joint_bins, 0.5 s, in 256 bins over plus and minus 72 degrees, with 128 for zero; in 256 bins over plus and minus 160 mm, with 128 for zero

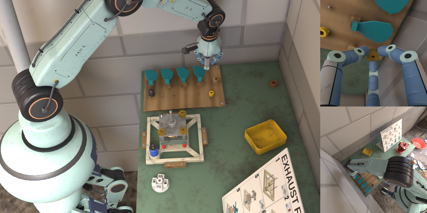R joints -14 40 83 7 47 -56, 545 173 64, 0 13 -99, 41 90 11, 19, tips 0 -17 146, 15 8 146, -15 9 146. Torso joints 275. Base. Camera 215 -779 1035, 8 64 -77, 96 -25 -10

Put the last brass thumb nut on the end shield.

136 101 162 128 123 104 7 128 128 128 128 128 128 128 128 128 128 128 128 128
